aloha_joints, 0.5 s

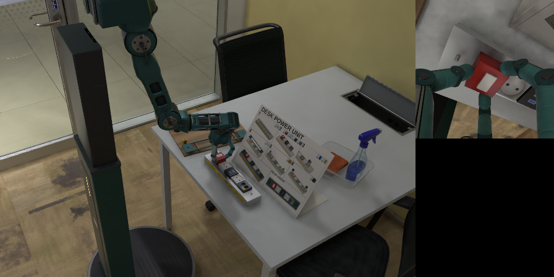R joints 13 8 74 37 -96 72, 404 -10 67, 0 -1 -100, 8 -100 1, 43, tips 0 -25 150, 28 16 151, -28 16 152. Torso joints 824. Base. Camera -359 -1269 1323, 38 69 -62, 88 -47 2
[0.229, 0.148, 1.300, 0.649, -1.669, 1.257, 0.29, 0.000, -0.025, 0.150, 0.028, 0.016, 0.151, -0.028, 0.016, 0.152, 0.824, 0.000, 0.000, 0.000]

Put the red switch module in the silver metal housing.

[0.231, 0.158, 1.252, 0.647, -1.641, 1.233, 0.19, 0.000, -0.011, 0.144, -0.003, 0.004, 0.136, 0.003, 0.003, 0.136, 0.824, 0.000, 0.000, 0.000]
